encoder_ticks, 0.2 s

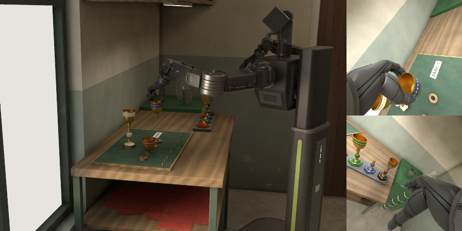R joints 143 88 -124 122 -91 70 -159, 441 -339 1030, 0 0 -100, 97 26 0, 81, tips 13 -10 103, 18 89 104, 3 90 105, -11 90 102, -24 88 86. L joints 89 92 -83 113 77 -62 25, 466 433 965, 0 1 -100, -100 -2 0, 47, tips 13 -9 104, 20 -70 105, 5 -69 105, -8 -35 50, -18 -34 45. Torso joints 647. Base. Camera -925 1950 1394, 63 -74 -23, -76 -65 1
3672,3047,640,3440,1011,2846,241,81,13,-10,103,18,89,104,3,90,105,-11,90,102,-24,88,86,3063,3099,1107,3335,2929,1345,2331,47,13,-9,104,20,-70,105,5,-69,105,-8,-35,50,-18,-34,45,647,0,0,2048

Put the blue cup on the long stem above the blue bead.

3672,3047,640,3440,1012,2846,241,81,13,-10,103,18,89,104,3,90,105,-11,90,102,-24,88,86,3066,2993,1130,3341,2931,1320,2349,33,13,-15,105,19,-65,105,5,-66,105,-9,-36,49,-18,-35,45,647,0,0,2048
